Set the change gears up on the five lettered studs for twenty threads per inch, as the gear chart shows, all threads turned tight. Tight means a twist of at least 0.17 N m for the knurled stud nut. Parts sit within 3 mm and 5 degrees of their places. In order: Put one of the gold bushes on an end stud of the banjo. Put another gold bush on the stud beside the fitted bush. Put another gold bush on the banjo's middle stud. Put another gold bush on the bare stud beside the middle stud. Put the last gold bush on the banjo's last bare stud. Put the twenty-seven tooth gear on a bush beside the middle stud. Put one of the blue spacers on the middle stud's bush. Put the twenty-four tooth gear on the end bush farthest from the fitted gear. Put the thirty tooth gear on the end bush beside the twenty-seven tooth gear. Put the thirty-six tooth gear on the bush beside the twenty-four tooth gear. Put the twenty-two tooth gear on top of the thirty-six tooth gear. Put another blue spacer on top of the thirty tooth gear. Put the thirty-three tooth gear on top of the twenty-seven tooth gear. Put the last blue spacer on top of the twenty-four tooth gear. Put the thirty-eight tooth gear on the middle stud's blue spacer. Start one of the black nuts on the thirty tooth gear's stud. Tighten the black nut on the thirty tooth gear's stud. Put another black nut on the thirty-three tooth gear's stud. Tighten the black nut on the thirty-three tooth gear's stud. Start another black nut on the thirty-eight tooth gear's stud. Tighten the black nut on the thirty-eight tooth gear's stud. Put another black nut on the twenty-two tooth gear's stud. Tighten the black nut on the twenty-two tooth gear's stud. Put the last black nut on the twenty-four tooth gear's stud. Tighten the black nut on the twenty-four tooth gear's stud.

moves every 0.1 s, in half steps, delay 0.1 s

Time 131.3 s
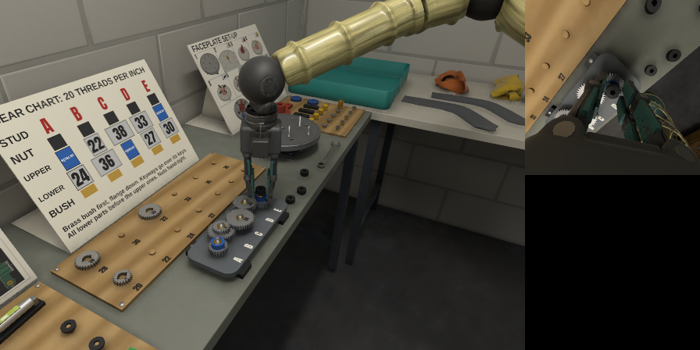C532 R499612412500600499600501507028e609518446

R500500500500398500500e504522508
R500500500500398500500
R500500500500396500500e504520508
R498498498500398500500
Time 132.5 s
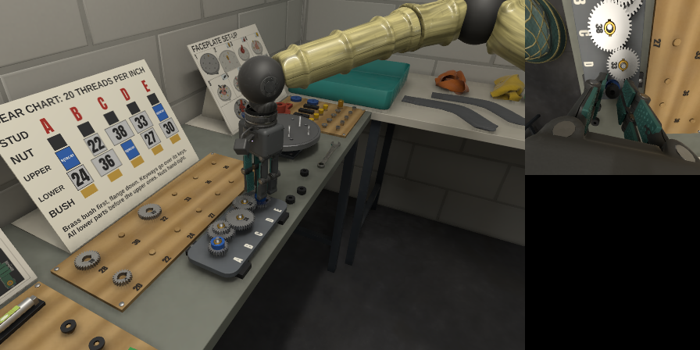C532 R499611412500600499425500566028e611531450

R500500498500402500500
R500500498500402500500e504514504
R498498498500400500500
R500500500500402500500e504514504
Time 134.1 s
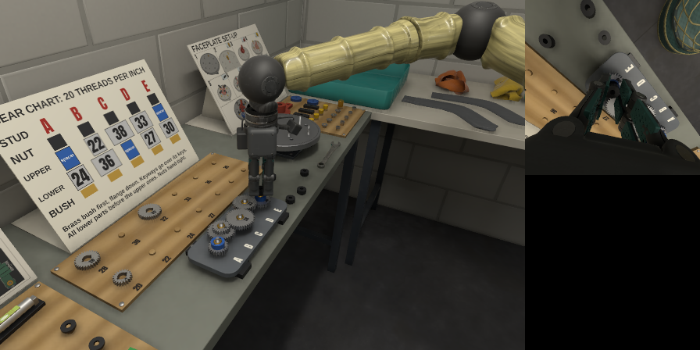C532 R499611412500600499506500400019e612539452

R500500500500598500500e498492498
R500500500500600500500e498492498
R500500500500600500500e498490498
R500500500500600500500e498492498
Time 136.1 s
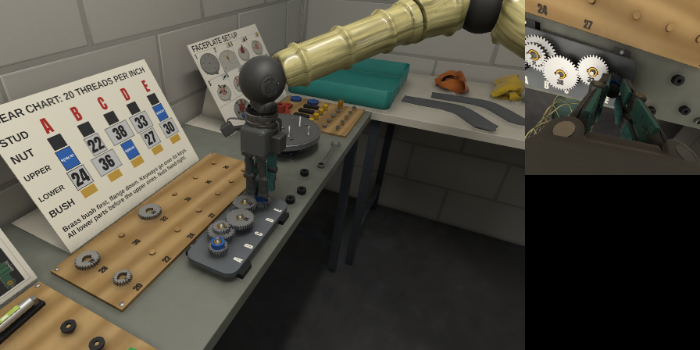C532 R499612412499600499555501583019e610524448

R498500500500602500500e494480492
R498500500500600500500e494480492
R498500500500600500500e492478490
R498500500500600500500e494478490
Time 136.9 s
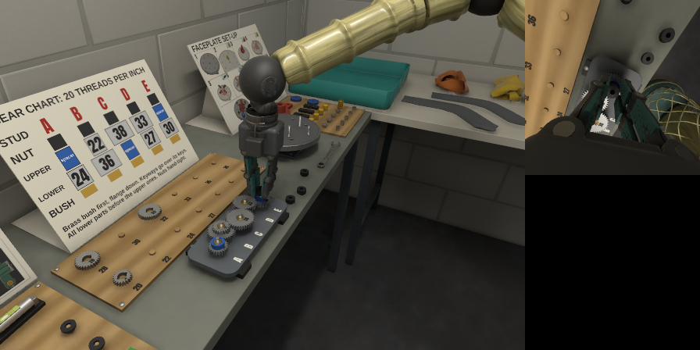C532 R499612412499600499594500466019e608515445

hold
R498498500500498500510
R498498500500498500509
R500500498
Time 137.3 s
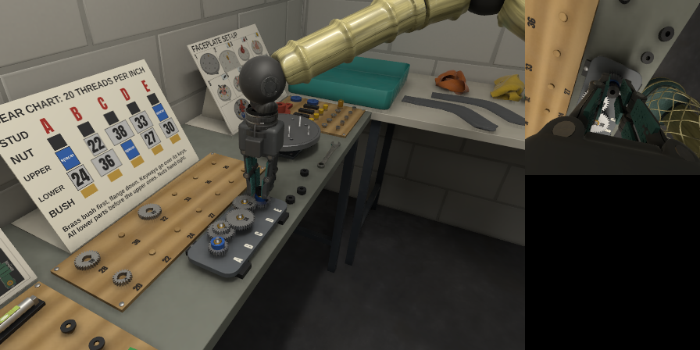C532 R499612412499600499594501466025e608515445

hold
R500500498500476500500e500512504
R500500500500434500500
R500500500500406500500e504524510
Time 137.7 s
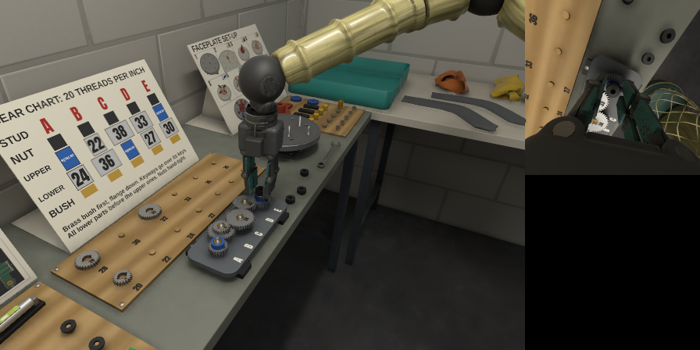C532 R499612412499600499598500480028e609517446

R500500500500398500500e504526510
R500502500500398500500e506526510
R500500500500398500500
R500498498500396500500e500520506
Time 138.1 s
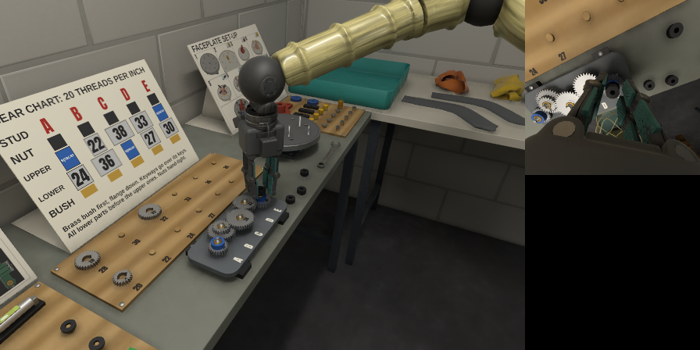C532 R499612412499600499584501554028e610522448

R500500498502396500500e504524508
R500500500500398500500
R500500500500398500500e502518506
R500498498500400500500
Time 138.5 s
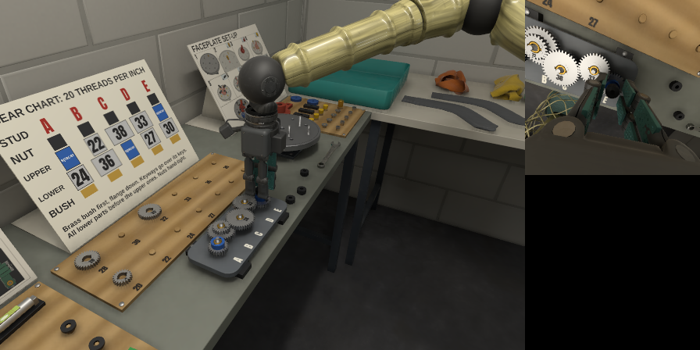C532 R499612412500600499529501596028e610525449

R500500498500402500500e504518506
R500500500500402500500
R500502500500402500500e500518504
R500498500500402500500
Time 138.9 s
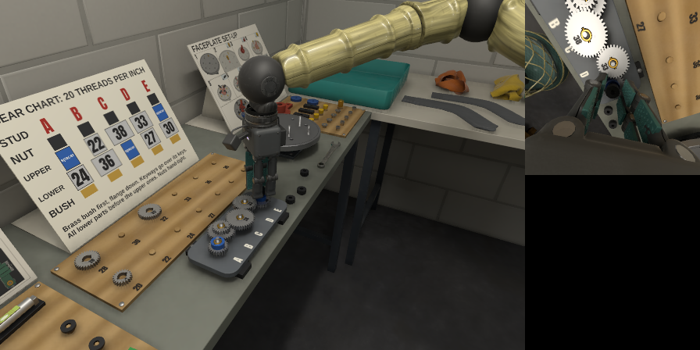C532 R499612412500600499455501589028e611529450

R500498500500402500500e502516504
R500498498500402500500
R500502498500402500500e502516504
R498500498500402502500
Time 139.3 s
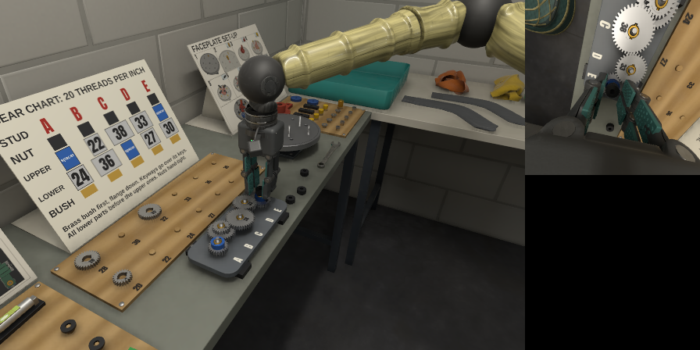C532 R499611412500600499403500524028e611533451

R500500500500402500500e504514504
R500498500500402500500
R500500498500402500500e504516504
R500500498500402500500
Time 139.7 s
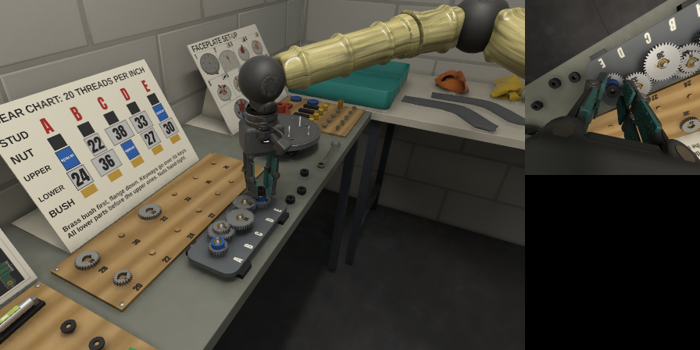C532 R499611413499600499413499451028e611536452

R500500500500402500500e500512502
R498498500500402500500
R500500498500402500500e500512502
R500500498500402500500
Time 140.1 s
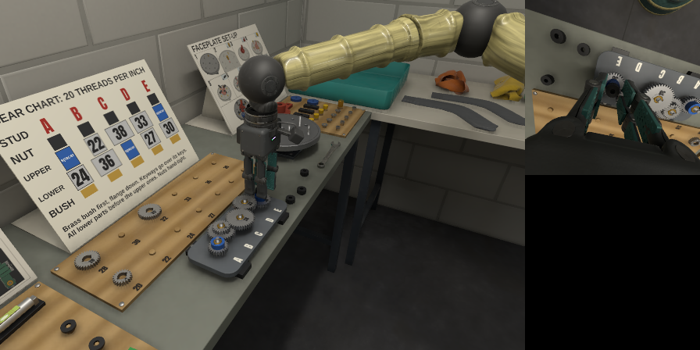C532 R499611413500600499462499408028e611537452

R500502500500418500472e500512502
R500498500500456500500
hold
hold
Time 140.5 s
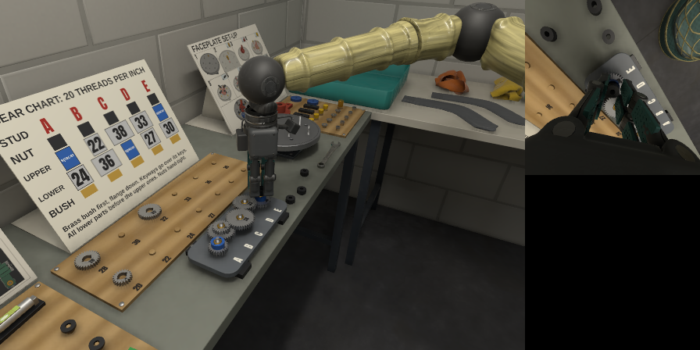C532 R499611412500600499517499402020e612539452

R500498500500518500500
R500498500500556500500e502496500
R500498500500588500500
R500498500500600500500e500488498
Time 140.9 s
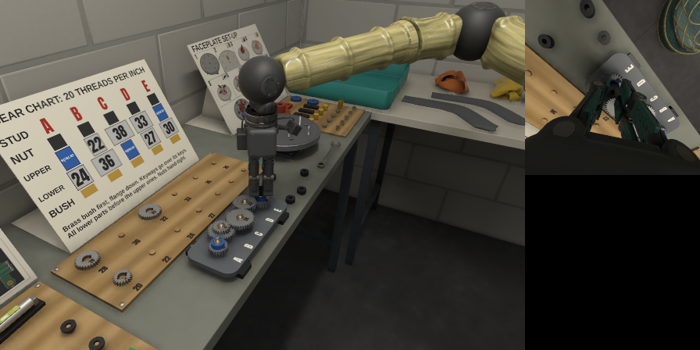C532 R499612412500600499489499401019e612538452

R500498500500602500500e498492498
R500498500500600500500
R500498500500600500500e500488498
R500498500502602500500
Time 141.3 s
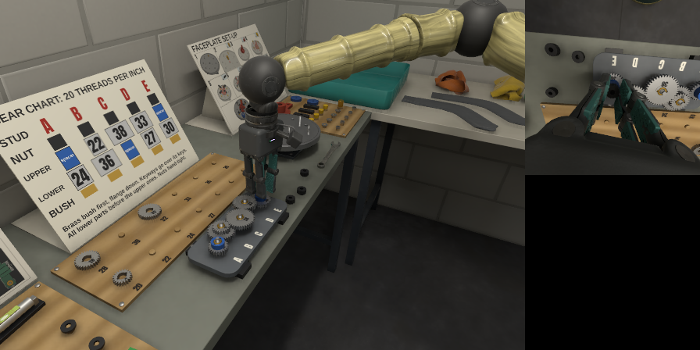C532 R499612412499600499429499429019e612536452

R500498500500602500500e496486496
R498498500500600500500e498492498
R498498500500600500500
R498498500500602498500e496486496
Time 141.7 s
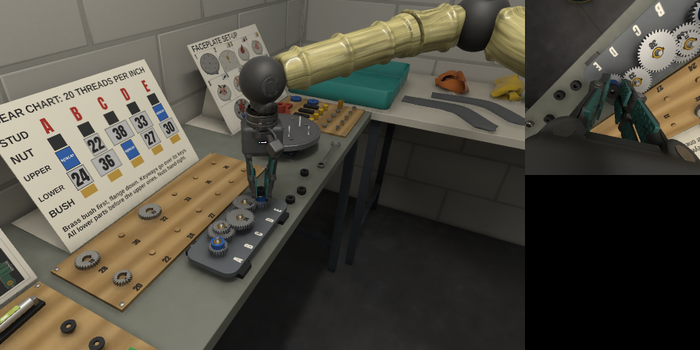C532 R499612412499600499400499510019e611533451

R500498500500602498500
R500498500500600500500e498486496
R500498500500600500500e496488496
R498498500500602500500e496486496
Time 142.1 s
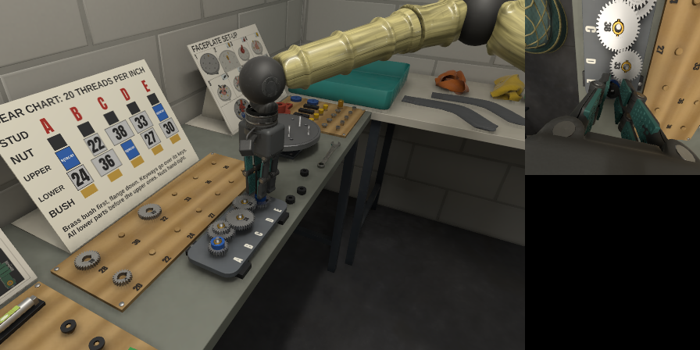C532 R499612412499600499429500570019e611530450

R498498500500602500500e498484496
R498498500500600500500e494484494
R500498500500600498500
R498498500500600500500e496482494
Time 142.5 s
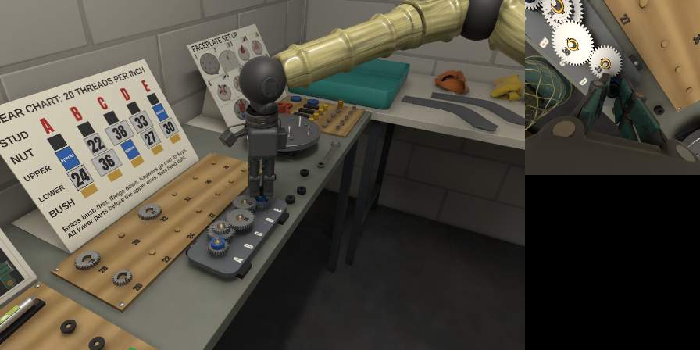C532 R499612412499600499499501600019e611527449

R498498500500600500500
R498498500500602500500e496482494
R498498500500602500500e496484494
R498498500500600500500e494480492
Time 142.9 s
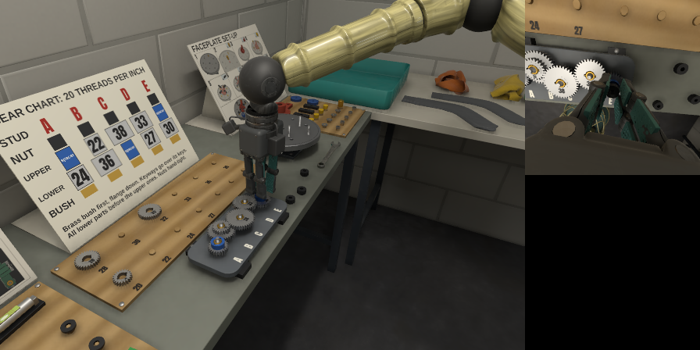C532 R499612412499600499569501572019e610523448

R498498500500590500500e494480492
R498498500500554500500
R498498500500518500500
hold
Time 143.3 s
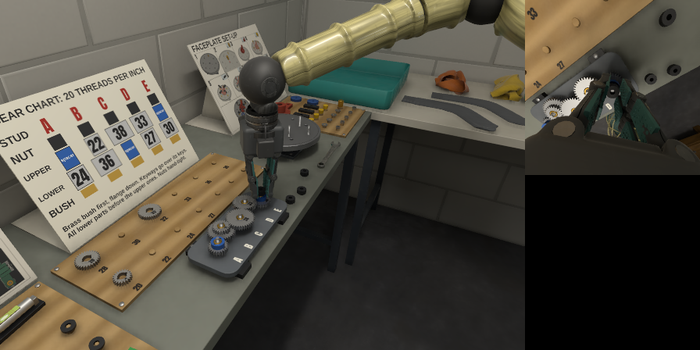C532 R499612412499600499598501519019e609519447

hold
R498498500500498500510
R498498500500498500509
hold
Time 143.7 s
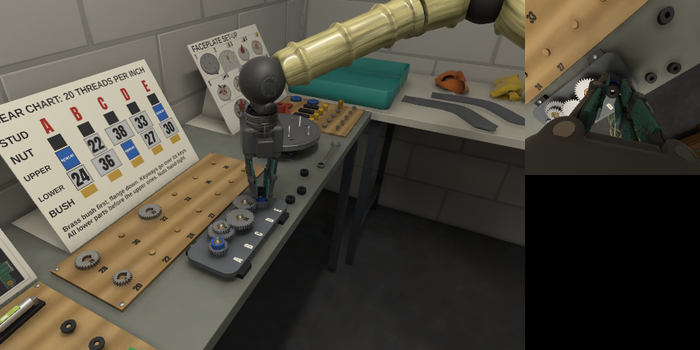C532 R499612412499600499598501517026e609519447

hold
R502500498500490500500
R502500498500454500500e502512504
R500500500500416500500e504522508
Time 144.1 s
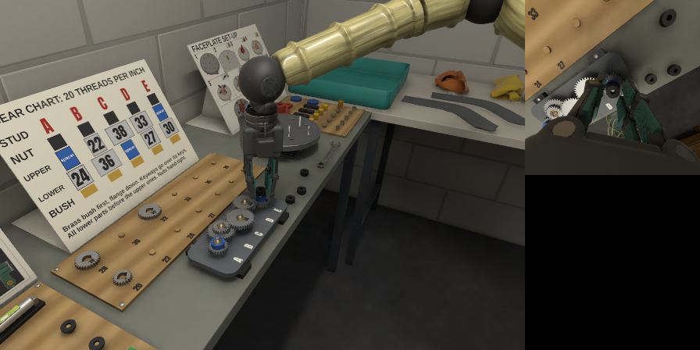C532 R499612412499600499597501525028e609519447

R500500500500400500500e504522508
R500500500500400500500e502520506
R498500498500400500500e502520506
R498500498500398500500e502518506
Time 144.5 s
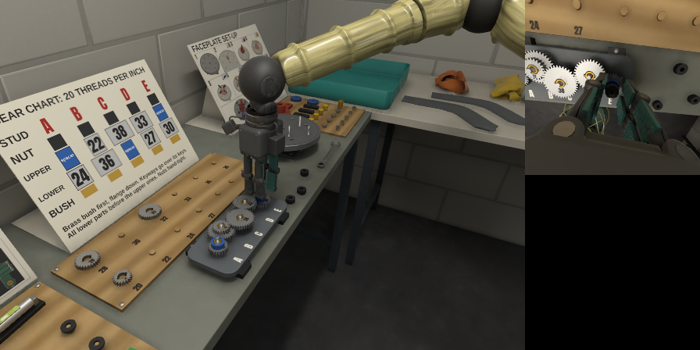C532 R499612412500600499554501584028e610524448

R500500500502398500500e502518506
R500498500502400500500
R500500498500400500500e502514504
R500500498500400500500e504520506
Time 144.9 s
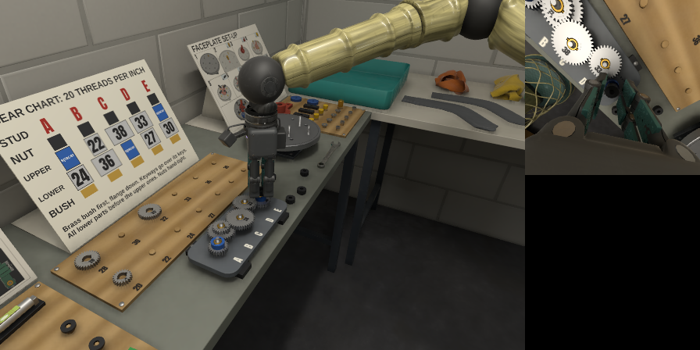C532 R499611412500600500469500595028e610528450

R502500500500400500500
R500498500500398500500e502516504
R500498498500398500500
R500502500500398500500e502516504
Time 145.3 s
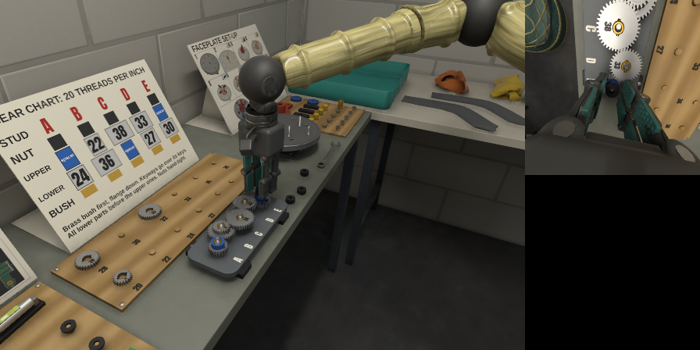C532 R499612412500600500411500546028e611532451

R500500500500400500500
R500500500500400500500e502516504
R498498498500400500500
R500500498500400500500e500514502
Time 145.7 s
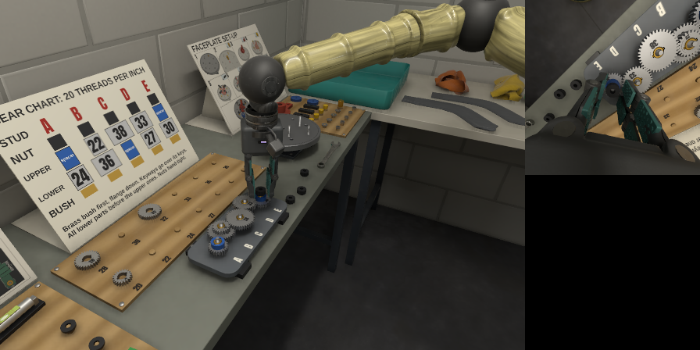C532 R499612413499600499402499480028e611534451

R500500498500398500500
R500500500500398500500e504516504
R500498500500400500500
R500500500500400500500e500512502
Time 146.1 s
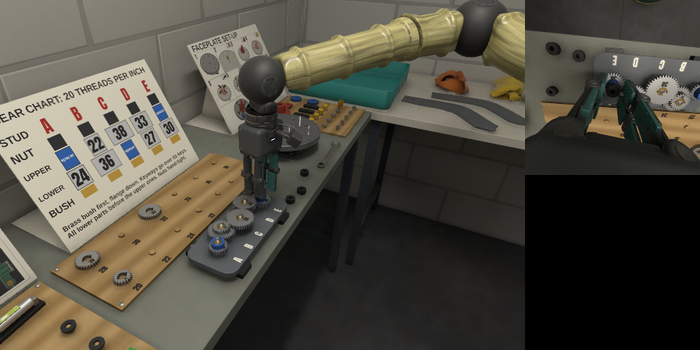C532 R499611413499600499445499417028e612537452

R500500498500398500500
R500502498500404500472e500512502
R500498500500438500500
R500500500
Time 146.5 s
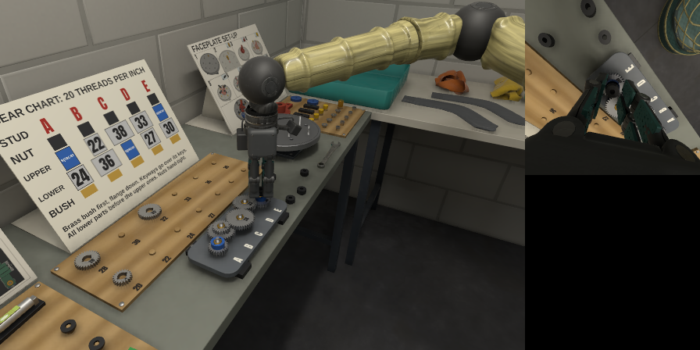C532 R499612412499600500513500401023e612539452

hold
R500498500500506500500
R500498500500540500500e500500500
R500498500500578500500
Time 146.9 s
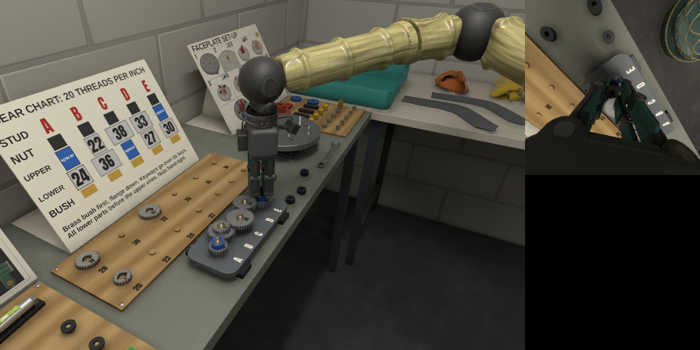C532 R499612412500600499512499401019e612539452

R500498500500596500500e500488498
R500498500500600500500e498492498
R500498500500600500500
R500498500500600500500e500488498
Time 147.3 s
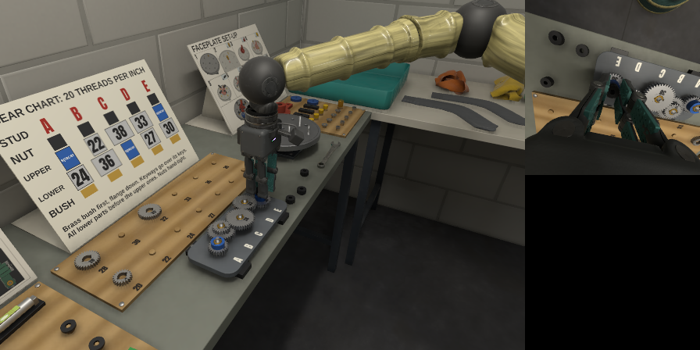C532 R499612412499600499443499418019e612538452

R500498500500600500500
R500498500500602500500e500490498
R500498500500602500500
R500498500500600498500e494488496
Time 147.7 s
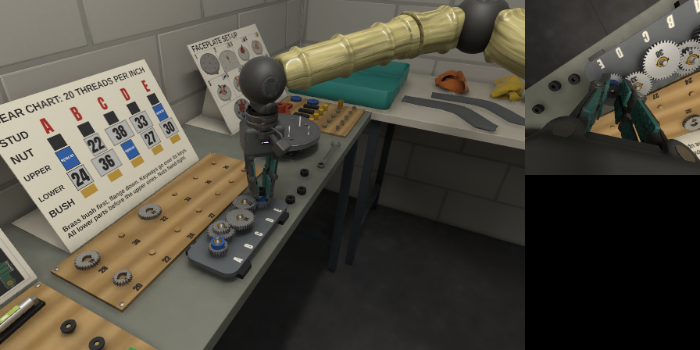C532 R499612412499600499402499482019e612535452

R498498500500600498500
R500498500500600500500e496486496
R500498500502600500500e500490498
R500498500502600498500
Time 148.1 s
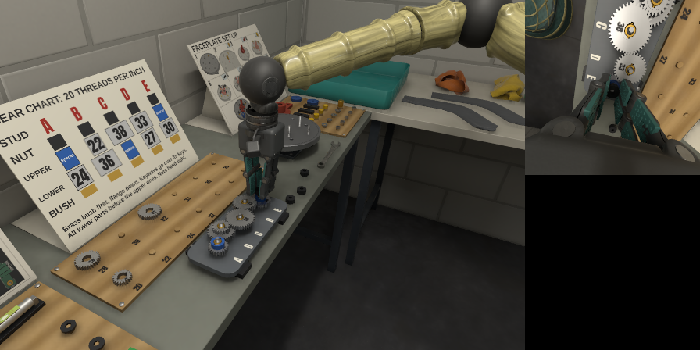C532 R499612412499600499417500556019e611532451

R500498500500600498500e494482494
R498498500500600500500e498486496
R500498500500600500500e498486496
R500498500500602500500
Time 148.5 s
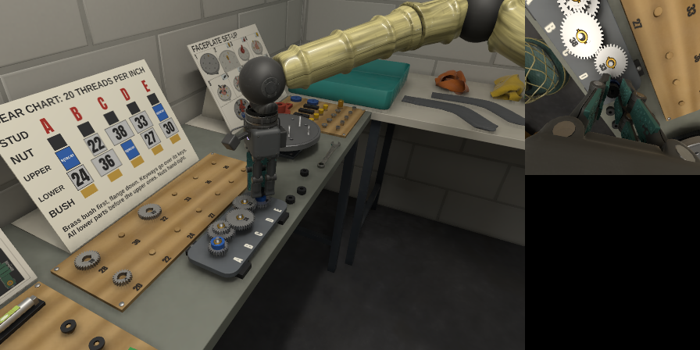C532 R499612412499600499479501598019e611529450

R500498500500602500500e496482494
R498498500500600500500e498488496
R498498500500600500500
R498498500500600500500e498480494
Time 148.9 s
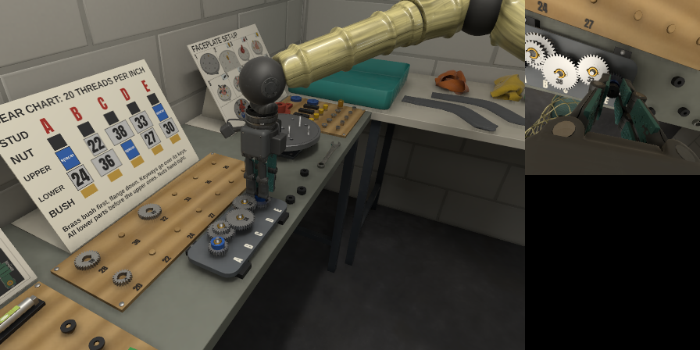C532 R499612412499600499561501579019e610524448

R498498500500602500500
R500498500500604500500e494480492
R500498500500606500500
R500498500500606500500e496478492
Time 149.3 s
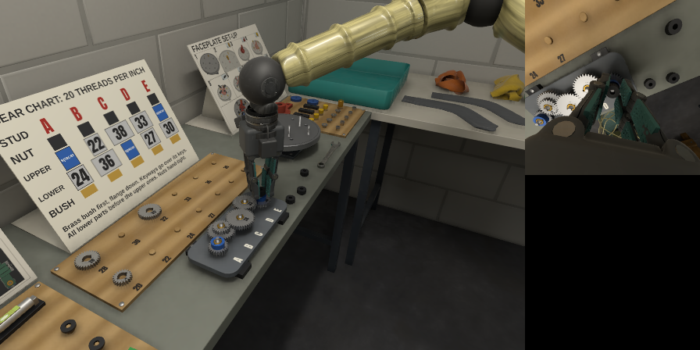C532 R499612412499600499597501524019e609521447

R498498500500576500500
R498498500500530500500
hold
R500498500500502500500
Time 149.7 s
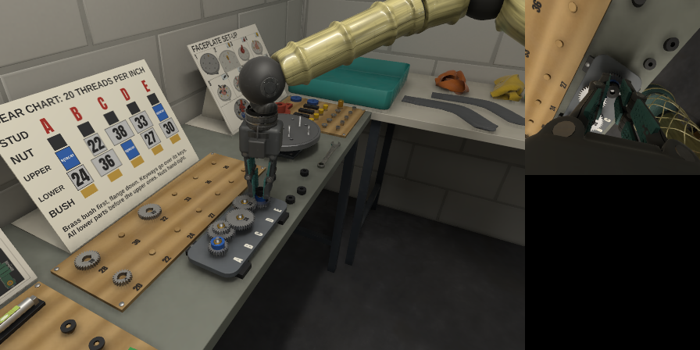C532 R499612412500600499598500481019e609517446

hold
R500498500500510500500
R498498500500522500500e498496498
R498498500502522500500
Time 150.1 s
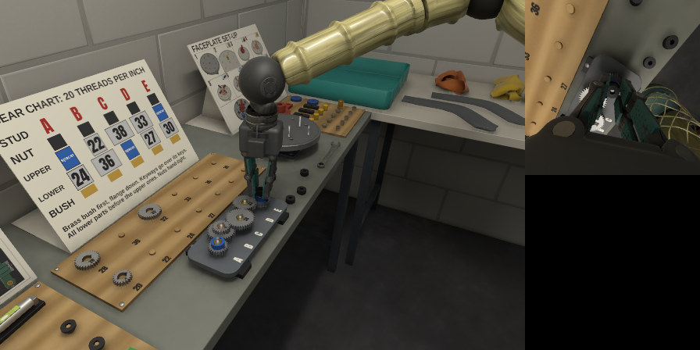C532 R499612412500600499597500476019e609517446

hold
hold
R500498500500502500510
R500498500500502500508
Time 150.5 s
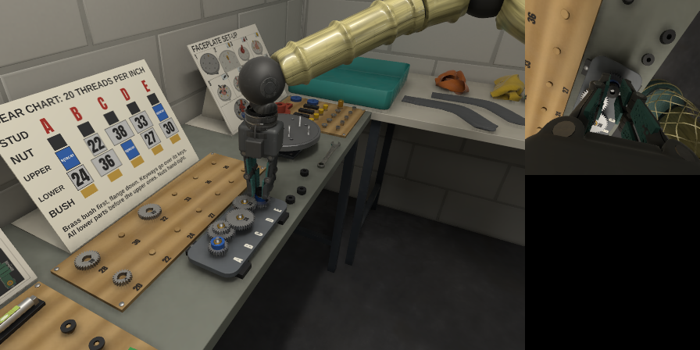C532 R499612412500600499595500469019e608516445

hold
hold
hold
R500490498500498500500
R500476500500494500506
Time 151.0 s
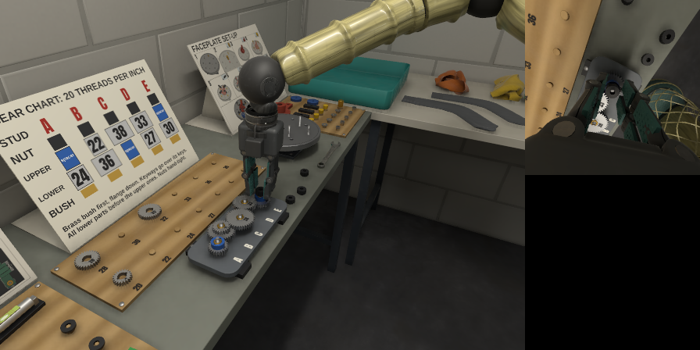C532 R499612412500600499595500469027e609516445

R506472502500482500500e514500505
R514476507500466500500
R521486513500446500500
R527488515500428500500e533514516
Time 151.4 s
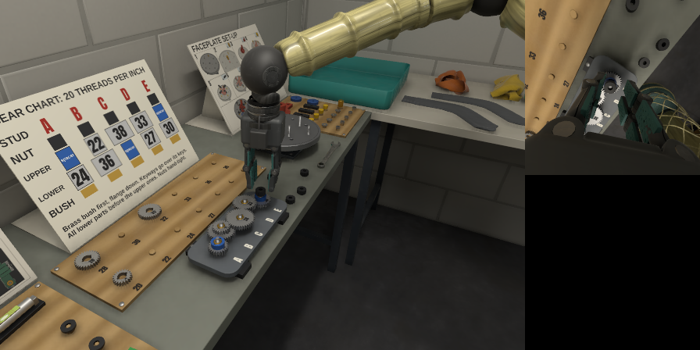C532 R501606414499600500599501488033e613516447

R531492517500418500500e539524520
R535498522500416500500e541522518
R535502520500414500500e539520516
R533506520500414498500e537520516
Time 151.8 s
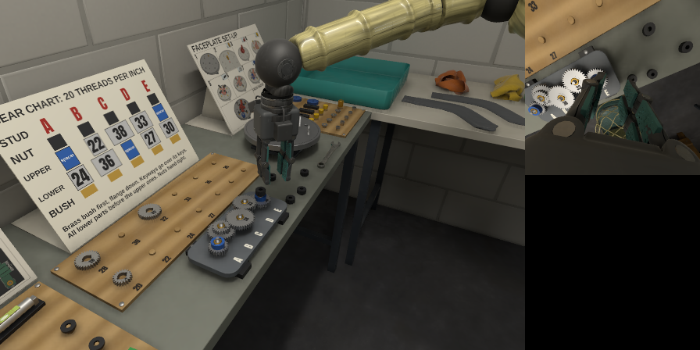C532 R507605417499600499591501541033e620519450

R529512517500416498500e531522513
R525518513500414500500e528522511
R520522511500414500500e522526511
R514524509500416500500e512524509
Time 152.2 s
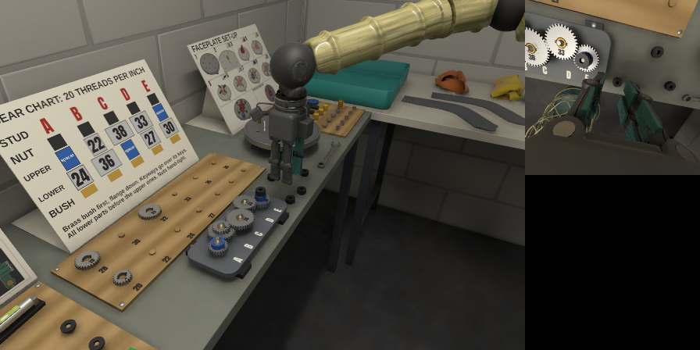C532 R514608421499600499546501589033e628524453

R510526504500414500500e506522506
R506524502502414500500e504522506
R504520500502416500500e504524506
R502518500500416500500e500518504
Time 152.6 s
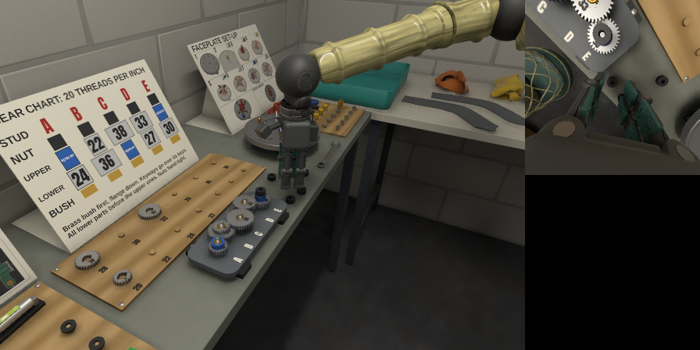C532 R516613423499600499482500598033e630529455

R500516502500424500500e500512502
R500512500500438500500e500512502
R502510498500458500500
R500506498500478500500
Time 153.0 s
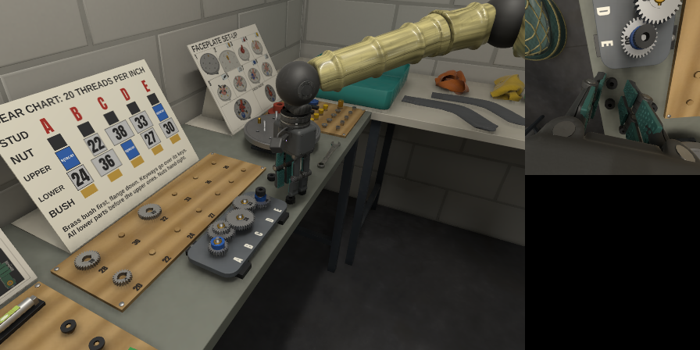C532 R517617423499600499429500570033e630533455

R500502498500492500500
R500500500
hold
hold
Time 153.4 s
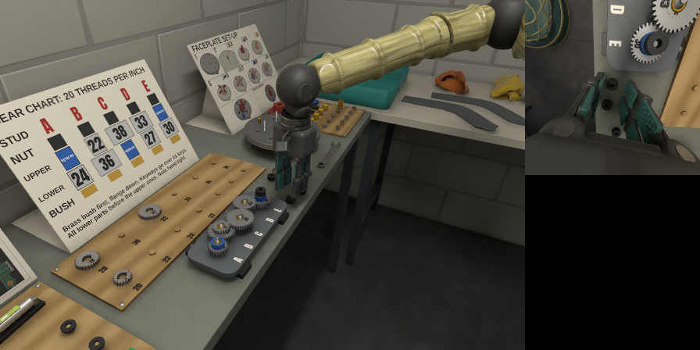C532 R517618423499600499425500566033e630533455

hold
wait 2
R500508498
R500518498
R500526498
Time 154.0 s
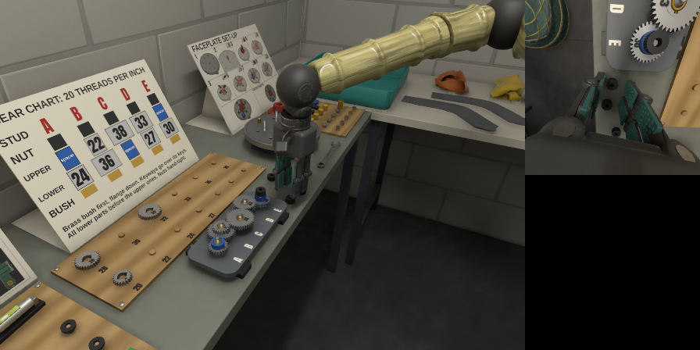C532 R517618423499600499425500566033e630534455

R498528498
R500522498e496514502
R500512500e498512502
R500506500
